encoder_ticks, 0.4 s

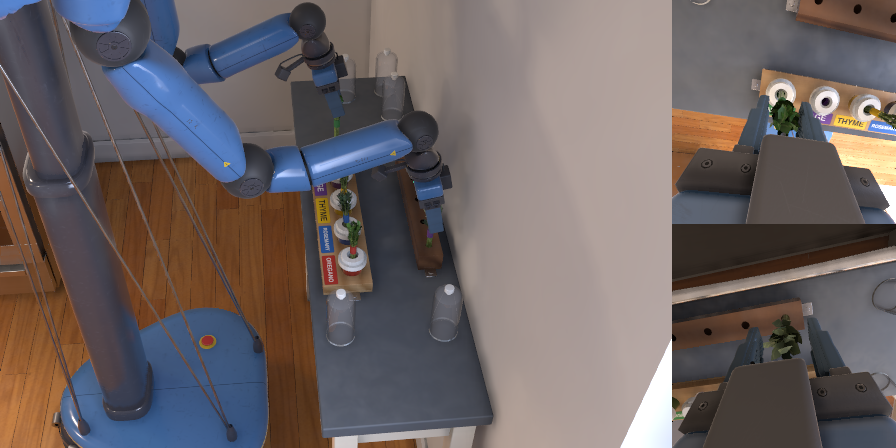R joints -11 23 77 -2 -88 11, 613 -122 979, 21 0 -98, 0 -100 0, 54. L joints -4 -5 121 -1 -101 4, 448 194 1028, 27 0 -96, 0 -100 0, 35. Torso joints 834. Base. Camera 309 -1296 2147, 7 71 -71, 100 -9 0
1925,2310,2924,2022,1046,2168,54,2003,1995,3427,2036,901,2088,35,834,0,0,2048

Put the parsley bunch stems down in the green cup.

1925,2310,2923,2022,1047,2168,54,2003,1974,3367,2036,983,2090,31,834,0,0,2048
